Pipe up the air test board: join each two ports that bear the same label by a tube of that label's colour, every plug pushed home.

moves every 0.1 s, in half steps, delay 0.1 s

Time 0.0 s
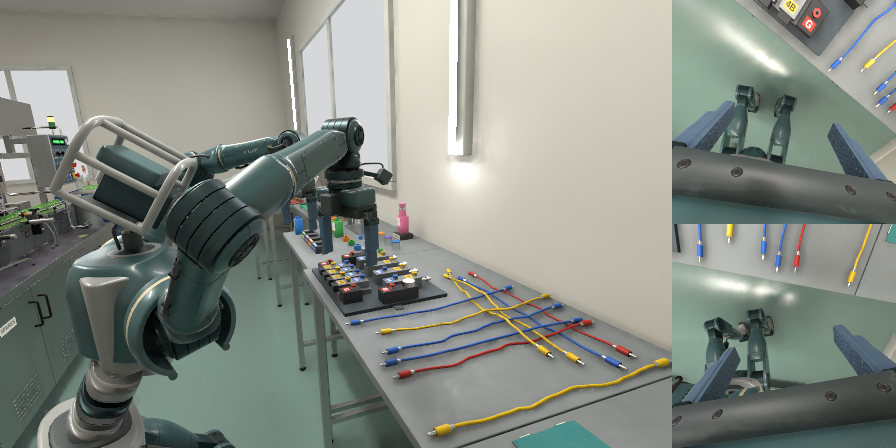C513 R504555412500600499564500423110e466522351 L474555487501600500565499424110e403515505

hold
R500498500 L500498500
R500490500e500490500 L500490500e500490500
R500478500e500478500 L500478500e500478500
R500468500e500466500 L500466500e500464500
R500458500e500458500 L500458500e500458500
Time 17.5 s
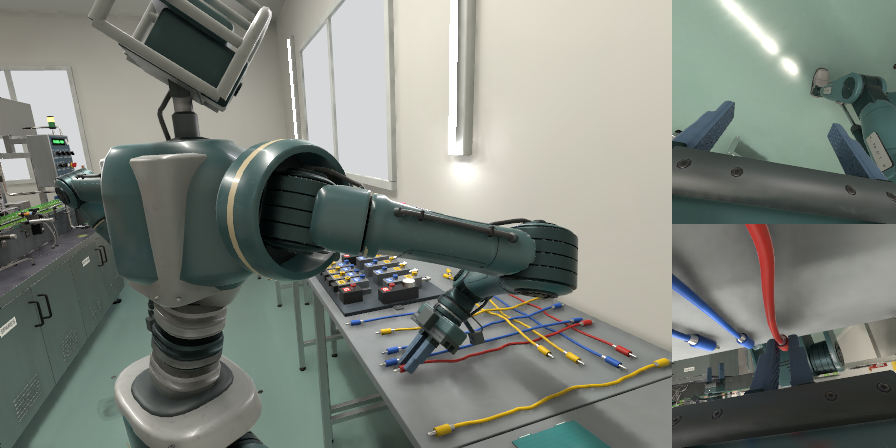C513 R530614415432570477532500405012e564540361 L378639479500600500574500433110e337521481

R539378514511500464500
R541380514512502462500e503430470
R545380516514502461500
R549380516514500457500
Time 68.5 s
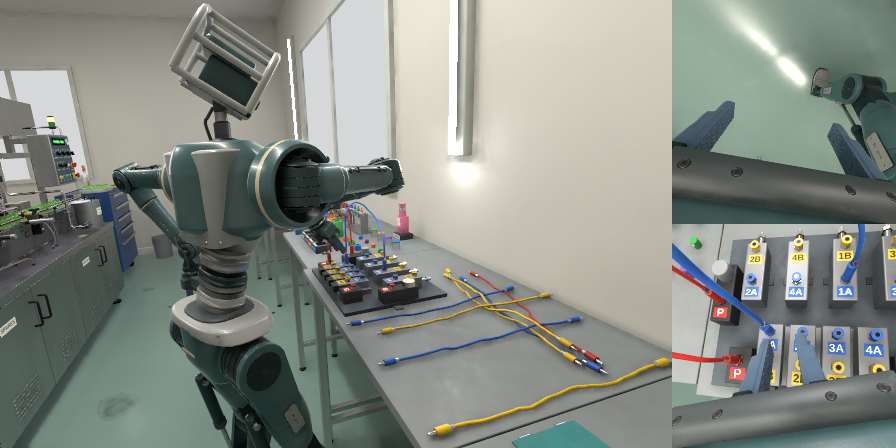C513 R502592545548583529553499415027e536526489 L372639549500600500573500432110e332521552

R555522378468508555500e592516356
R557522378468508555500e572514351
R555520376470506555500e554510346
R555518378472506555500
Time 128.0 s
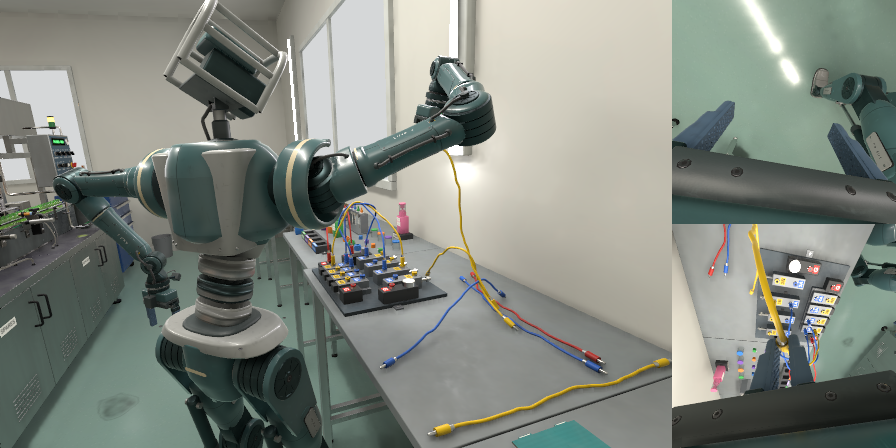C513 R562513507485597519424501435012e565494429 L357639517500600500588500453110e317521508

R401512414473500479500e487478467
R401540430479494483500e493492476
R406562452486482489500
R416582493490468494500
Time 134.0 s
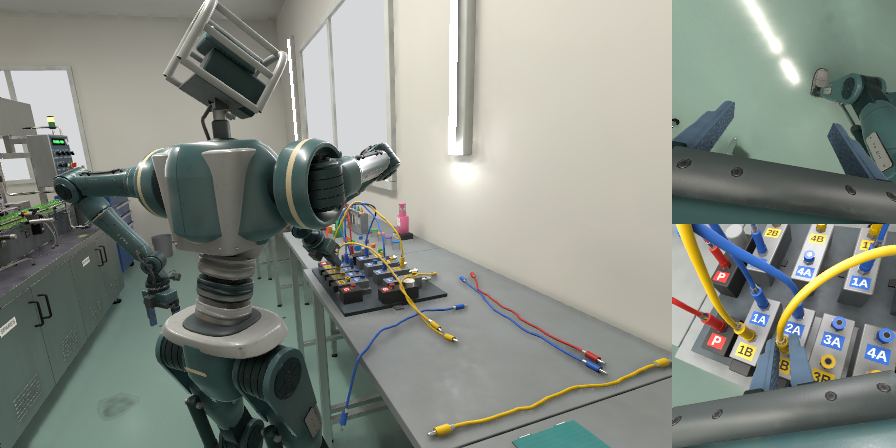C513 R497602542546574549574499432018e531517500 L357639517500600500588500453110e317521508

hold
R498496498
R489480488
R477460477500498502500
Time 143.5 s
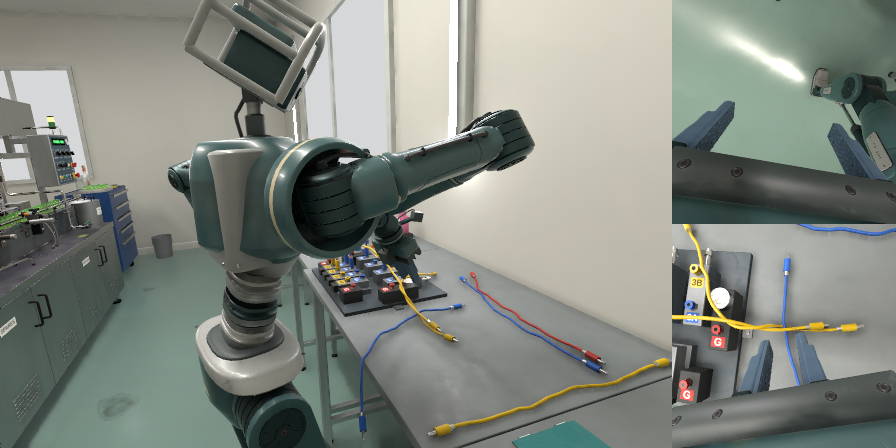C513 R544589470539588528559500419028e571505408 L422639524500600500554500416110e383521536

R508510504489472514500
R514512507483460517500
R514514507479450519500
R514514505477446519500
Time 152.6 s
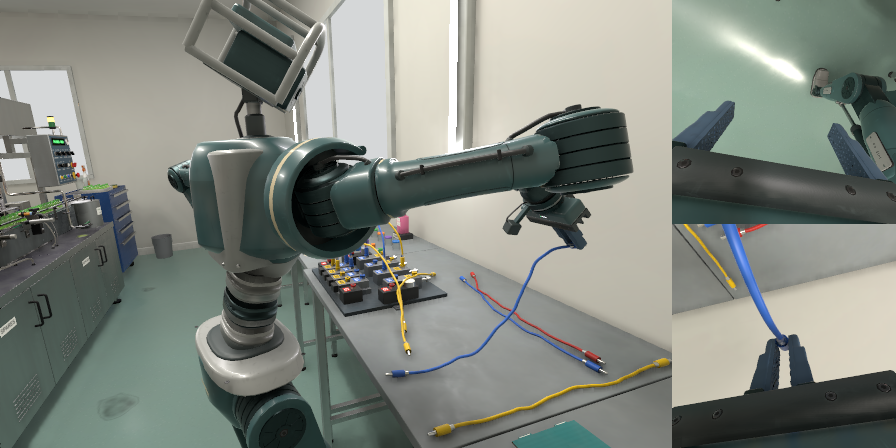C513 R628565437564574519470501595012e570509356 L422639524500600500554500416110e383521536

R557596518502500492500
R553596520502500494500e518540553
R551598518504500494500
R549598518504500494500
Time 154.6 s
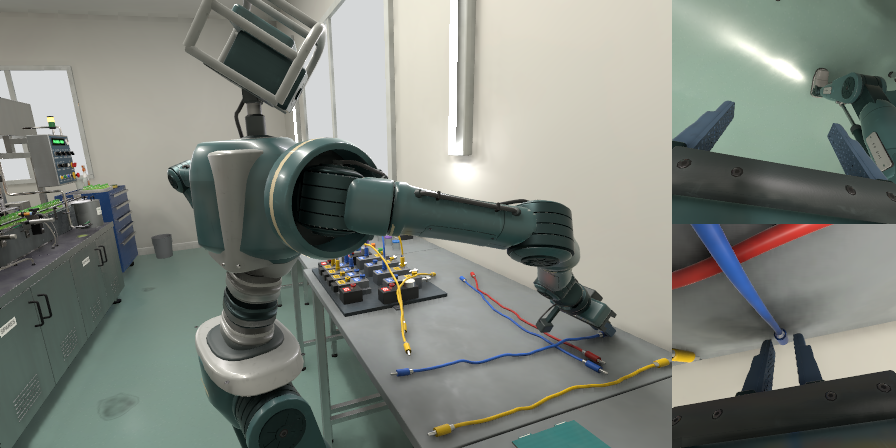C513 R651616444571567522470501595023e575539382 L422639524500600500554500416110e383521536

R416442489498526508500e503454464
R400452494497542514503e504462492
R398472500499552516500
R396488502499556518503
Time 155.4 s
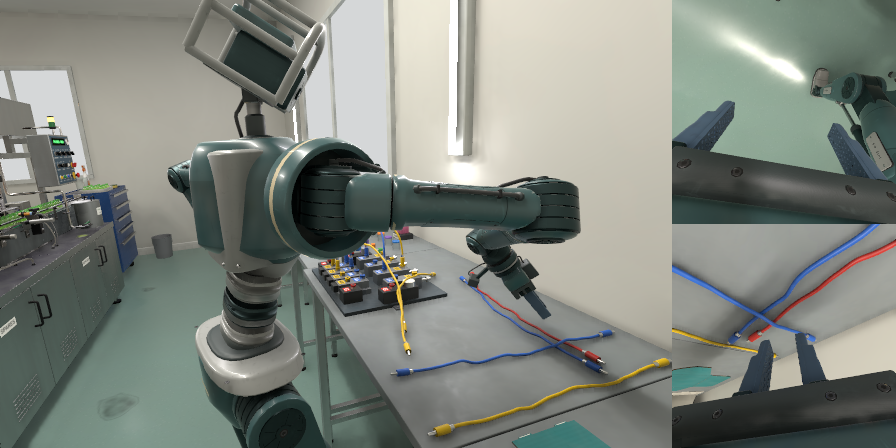C513 R612603442558580482530500595028e576530382 L422639524500600500554500416110e383521536

R374494507507560516500e496514542
R372492509507560514500e494520542
R367492511507560512500e494518540
R367492513506560508500e494500552
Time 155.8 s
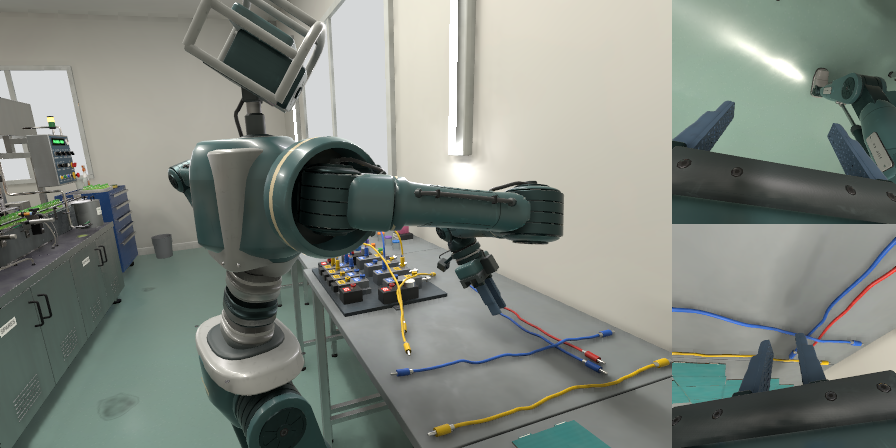C513 R587601444539586466566499575028e575533390 L422639524500600500554500416110e383521536

R365490512504562506500e493474564
R367488515500562502500e491458572
R369490517496560500500e485458579
R375494515488558498500e474472589
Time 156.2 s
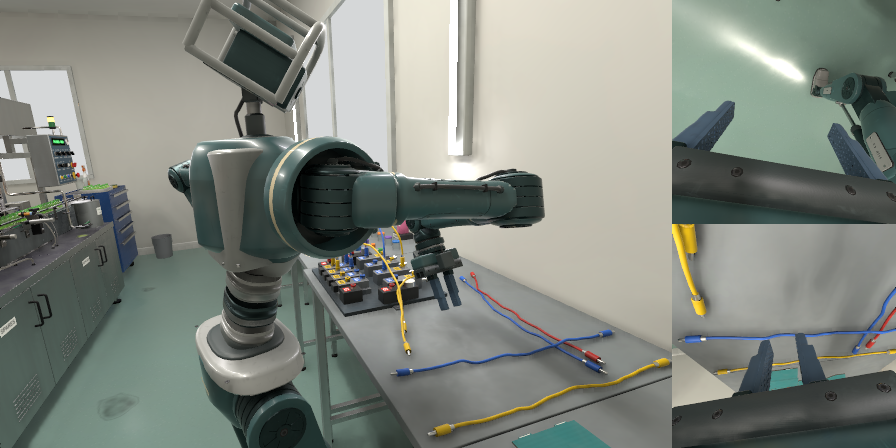C513 R560599446521587456591499541028e574529401 L422639524500600500554500416110e383521536

R381502513480558497500e466482593
R404516506478548497500e469508571
R436534497482532499500e476530545
R468536493490518502500
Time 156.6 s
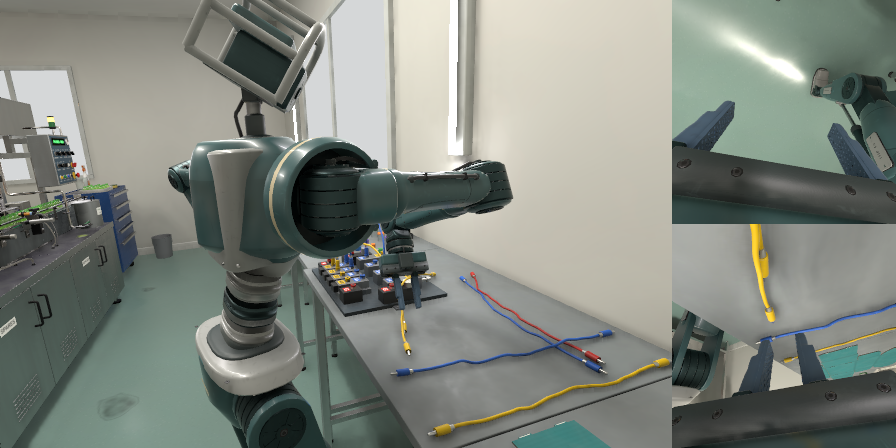C513 R538601448505580441600499506028e568526418 L422639524500600500554500416110e383521536

R488520496
hold
hold
R500500500500500500500
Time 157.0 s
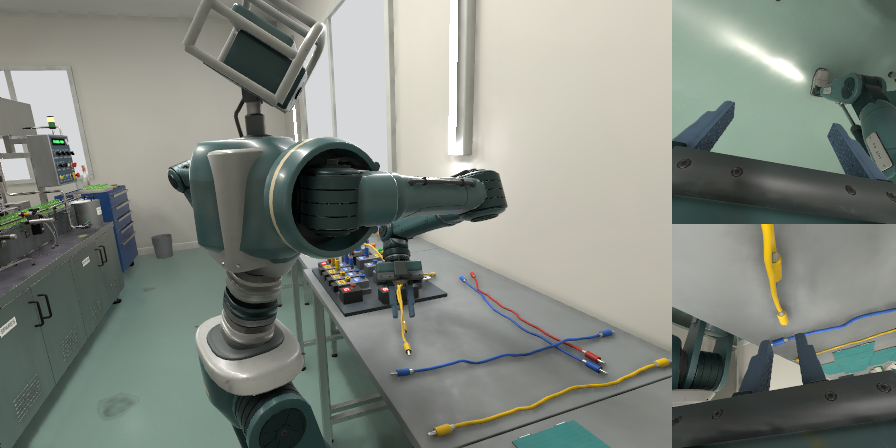C513 R536604447501579438600499501028e567530420 L422639524500600500554500416110e383521536

R502508496496500500500
R502520490492500500500
R501532482486502499500
R501542476482502499500
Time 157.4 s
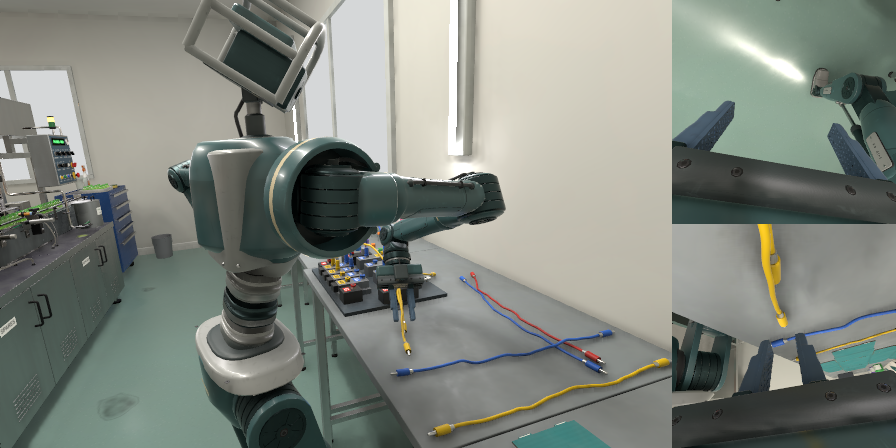C513 R536607446501576435600499500028e566531421 L422639524500600500554500416110e383521536

R501548472482502501500
R501548472486502501500
R501542472492502500500
R501530478
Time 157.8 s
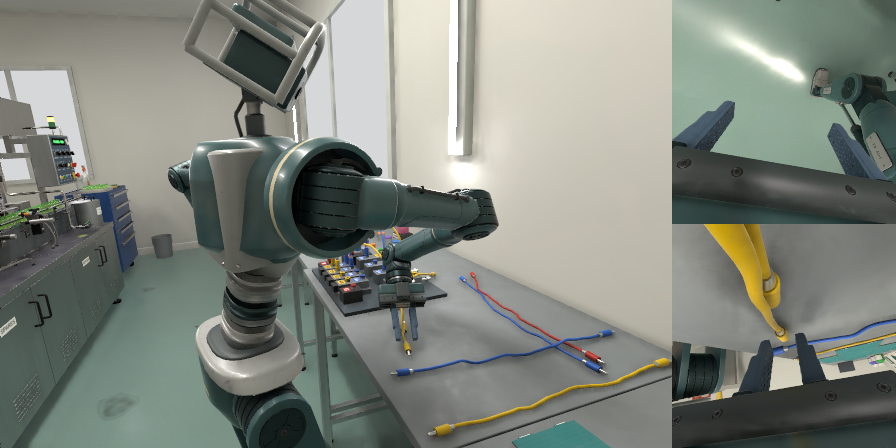C513 R536617440499568427600500499028e564539422 L422639524500600500554500416110e383521536

R501518486
R500508494500500500500
hold
hold
R500504498500500500472
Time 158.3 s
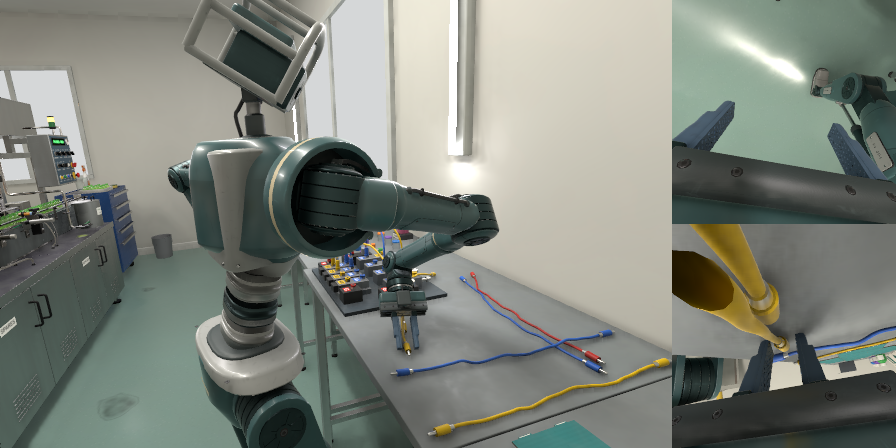C513 R536619438499568426600499498028e564542421 L422639524500600500554500416110e383521536

hold
hold
hold
hold
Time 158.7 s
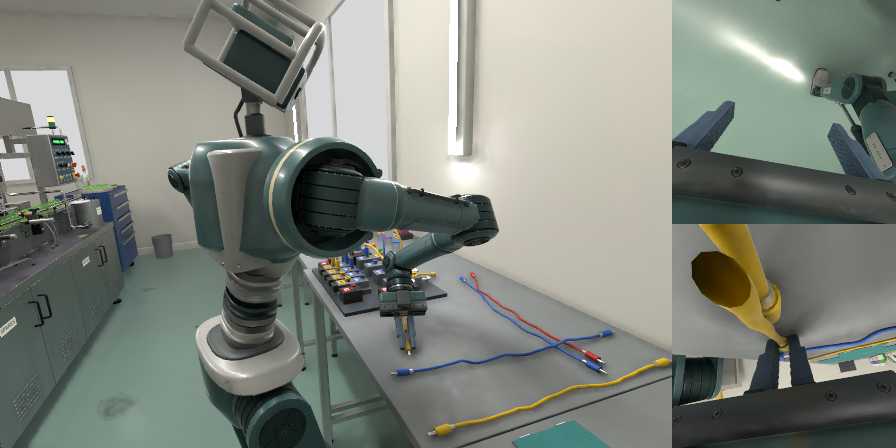C513 R536619438499567426600499498013e564542421 L422639524500600500554500416110e383521536

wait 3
R498484498
R494464498500504500500e510474494
R480446503498514500500e510468496
R464442507496524500500
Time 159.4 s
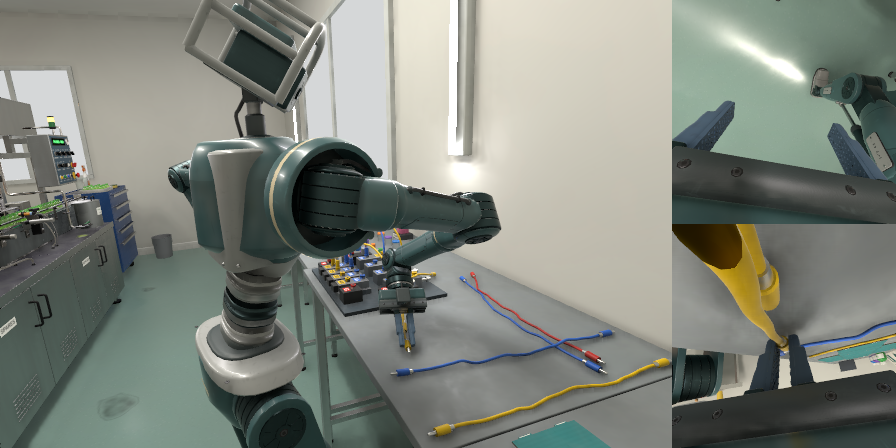C513 R536616438499568426600499498013e565539421 L422639524500600500554500416110e383521536

R444460508492536502500
R432486509492544504500
R438522509492542504500
R454546506494532502500
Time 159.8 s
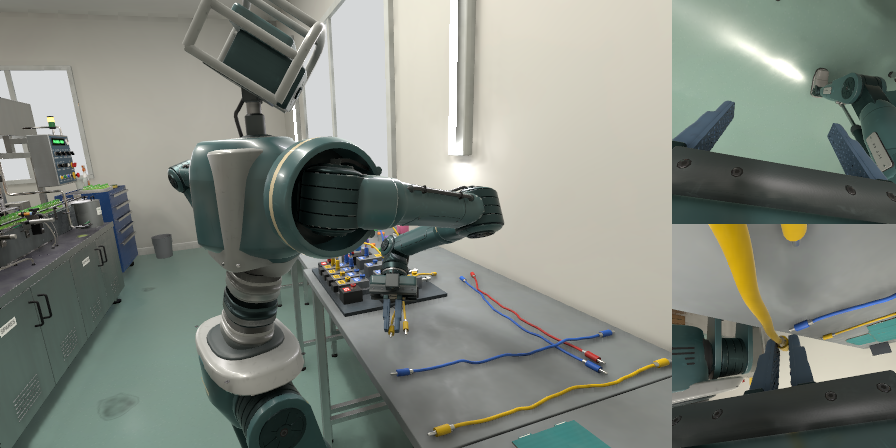C513 R525608439481565426597499474013e566538420 L422639524500600500554500416110e383521536

R474550503496518500500
R490540502
R500522500
R500508500502500500500
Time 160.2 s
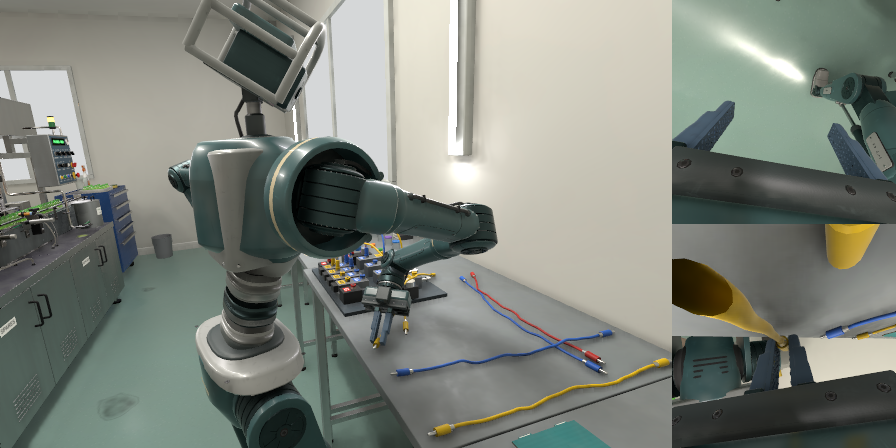C513 R519617440469562428592499460013e563546420 L422639524500600500554500416110e383521536

hold
hold
R502500500500500500511
hold
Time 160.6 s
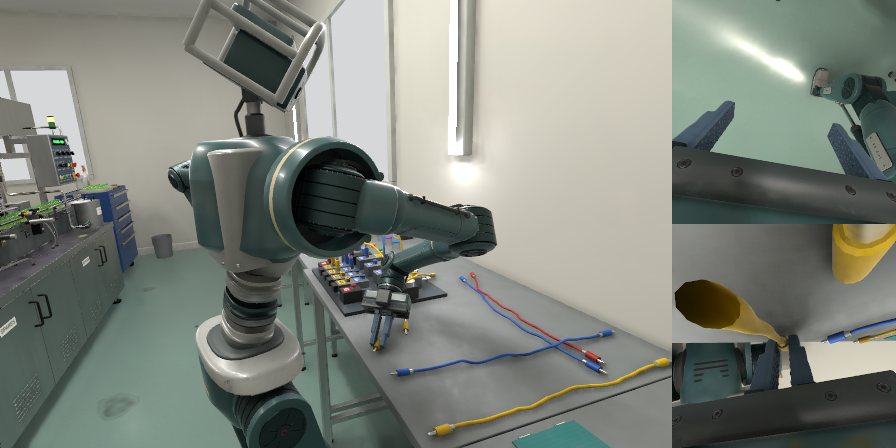C513 R519618440469563428592499460013e563547420 L422639524500600500554500416110e383521536

hold
hold
R500496502
R507478518
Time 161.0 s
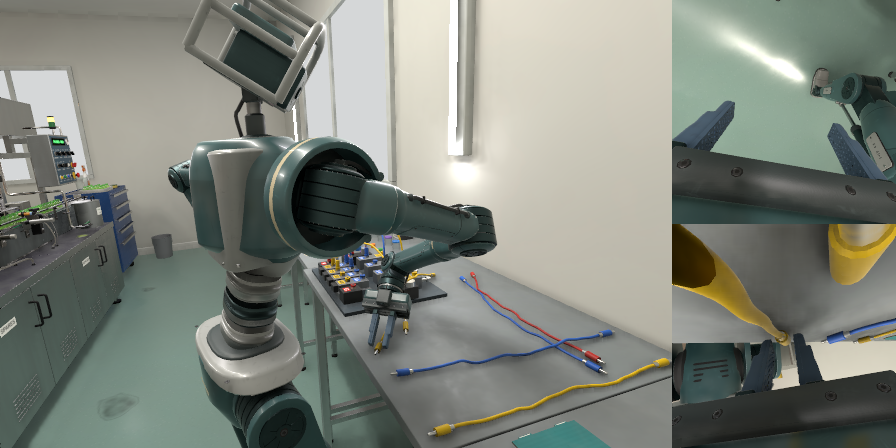C513 R519618440469563428592499460024e563547420 L422639524500600500554500416110e383521536

R517456529504500500500e506468510
R528444505516502495500
R535442465527504487504
R539454428531506485500
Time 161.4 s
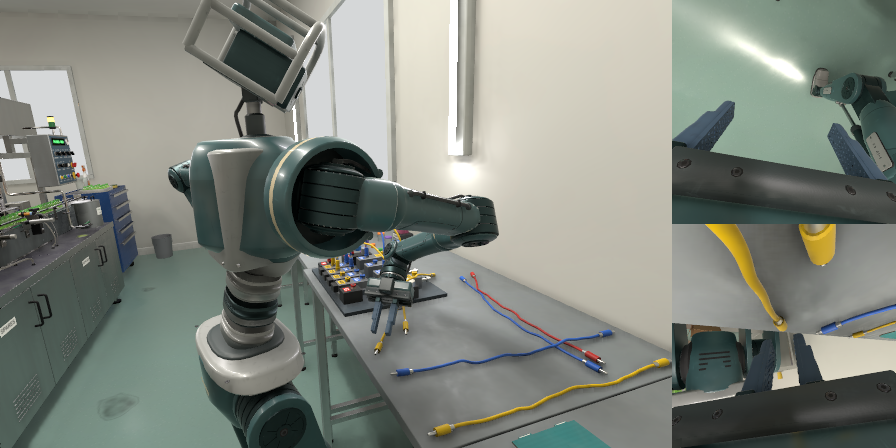C513 R522611443470566431591500460024e566540419 L422639524500600500554500416110e383521536

R540470408529504487500
R540478400522502489500e534452365
R544480400516502493500e517454369
R548480400512500495500
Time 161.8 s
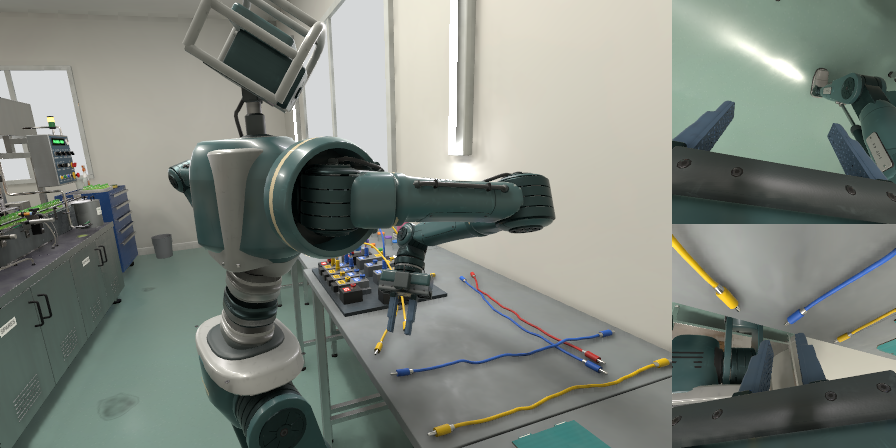C513 R530603426475581448590500457028e576528393 L422639524500600500554500416110e383521536

R550480402508500496500
R548482412504498496500
R541484428502498498500
R526492459
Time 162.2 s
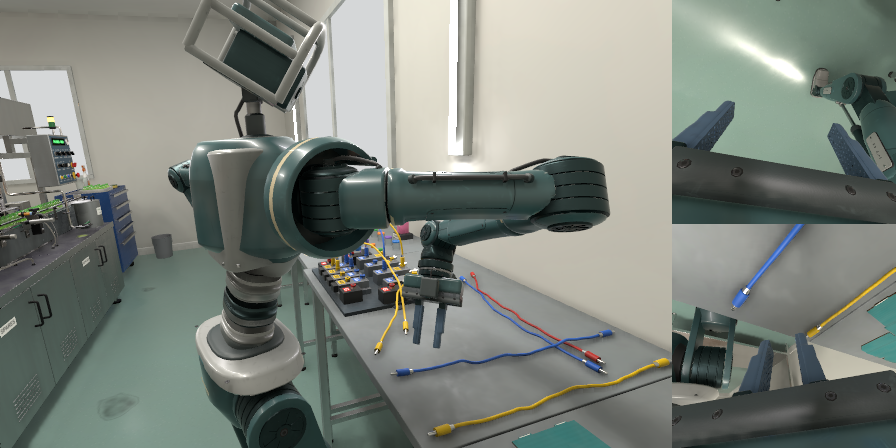C513 R540599406478586454590500456028e574522366 L422639524500600500554500416110e383521536

R511498484
hold
hold
B500500501
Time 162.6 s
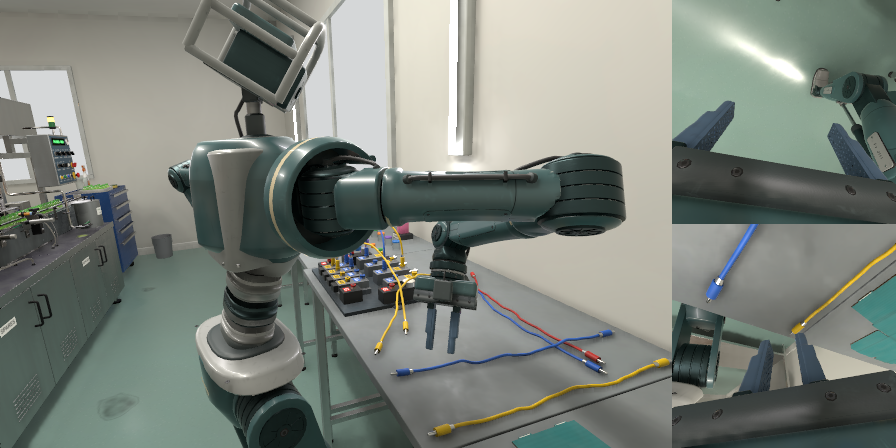C513 R544598401478586454590500457028e572521359 L422639524500600500554500416110e383521536

B501503508
B504507520
B507512536
B509517550
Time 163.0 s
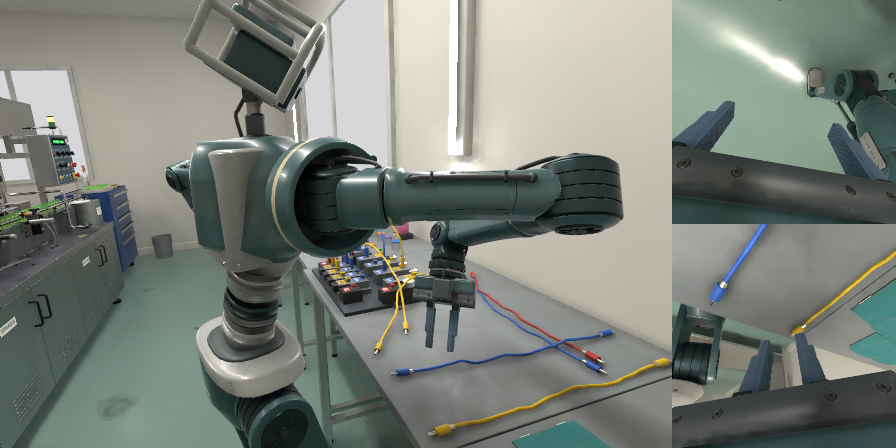C513 R544598404479586454591500459028e574521363 L420639524500600500556500417110e380521535

B510522561
B512525569
B512526575
B512526576
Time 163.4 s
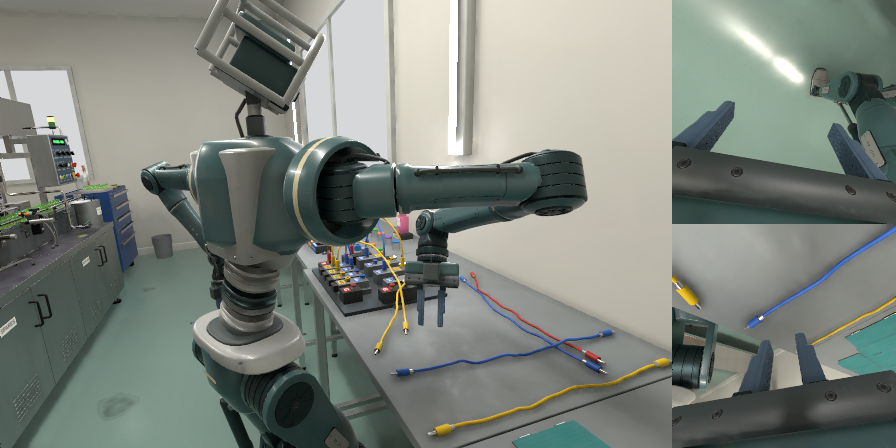C513 R545598428487586451597500475028e581521392 L402639526500600500569500427110e362521530

B512526575
B512524570
B511522564
B509518553
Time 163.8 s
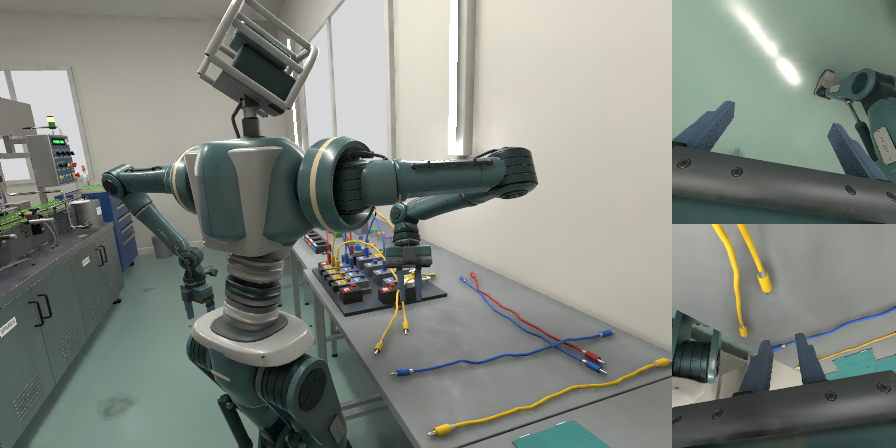C513 R541598458498586449600500496028e584521431 L380639523500600500583500444110e340521519

R500500498502500500500 B507514540
B505509526
B502504511
hold
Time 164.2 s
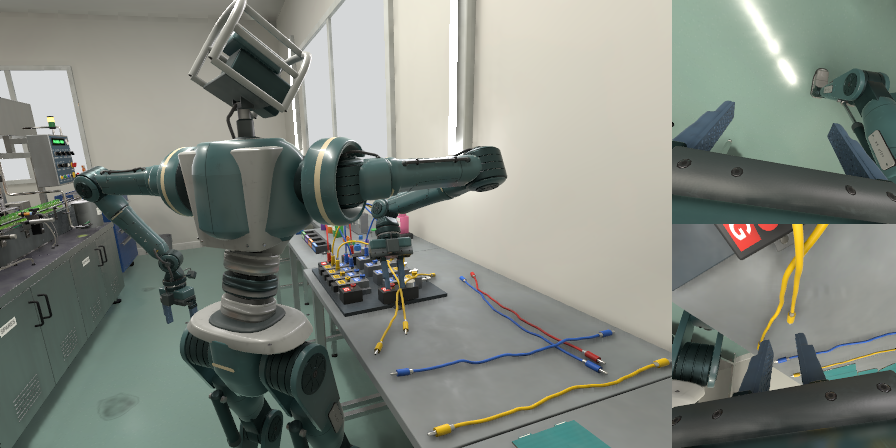C513 R535598476505586450600500509028e581521454 L368639520501600500589499455110e328521510

hold
hold
hold
hold
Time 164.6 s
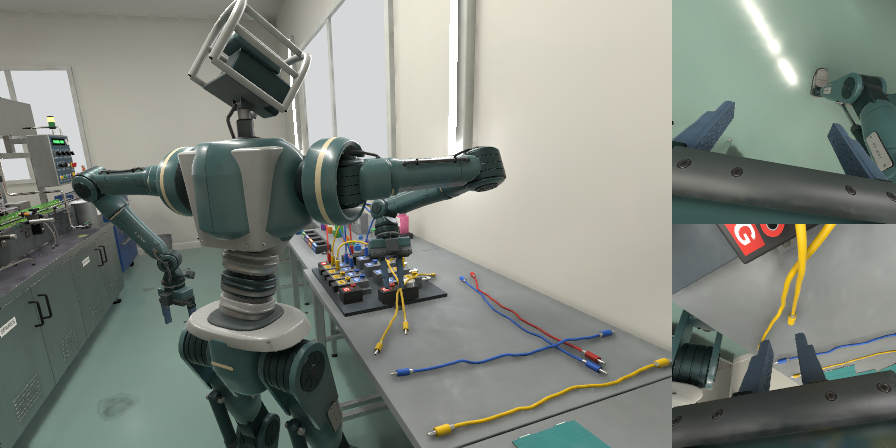C513 R535598476505586450600500509028e581521454 L368639520500600500589500455110e328521510

hold
R511506484496496500500
R521514471492492500500
R519524465492492500500
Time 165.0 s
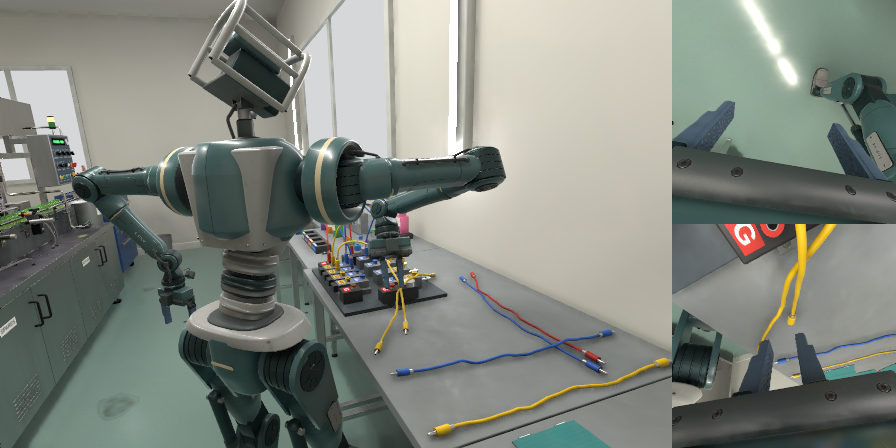C513 R536598475505586449599500510028e581521454 L368639520500600500589500455110e328521510

R511530470
R505522482
hold
hold
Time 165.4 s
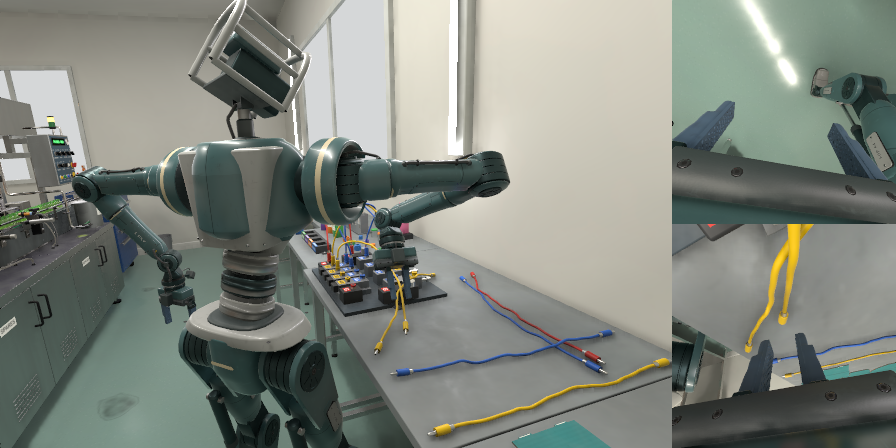C513 R538603469507584446599501514028e582524450 L368639520500600500589500455110e328521510

hold
R502514496498510498500
R504530490496520498500
R507544482494530500500
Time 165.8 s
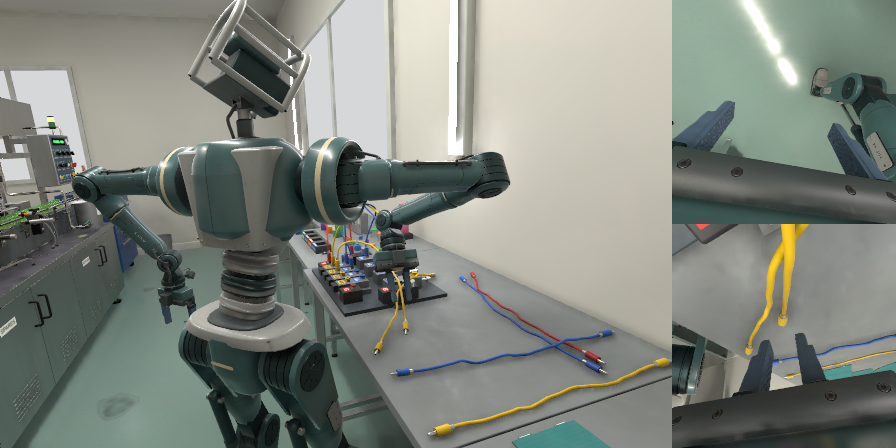C513 R539605468505584445600500509028e582524450 L368639520500600500589500455110e328521510

R507548480494532502500
R505552478496530500500
R503550478498522500500e499530476
R501540480498512500500
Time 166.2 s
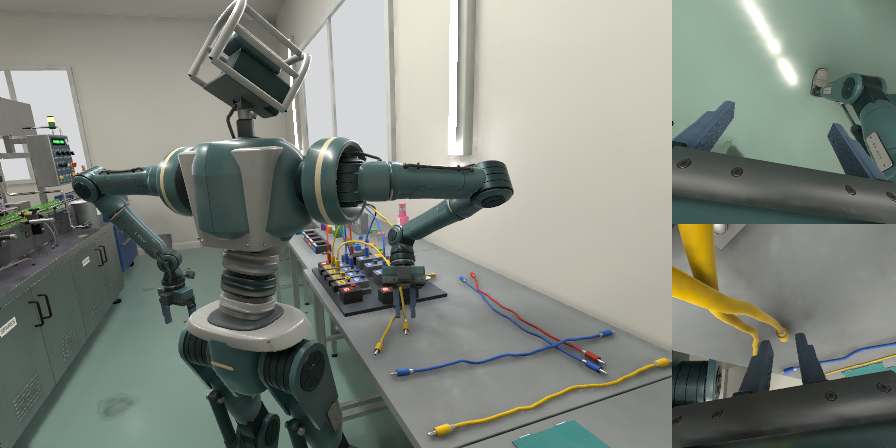C513 R540615464493581442599500488028e582528447 L368639520500600500589500455110e328521510

R499528484
hold
hold
hold
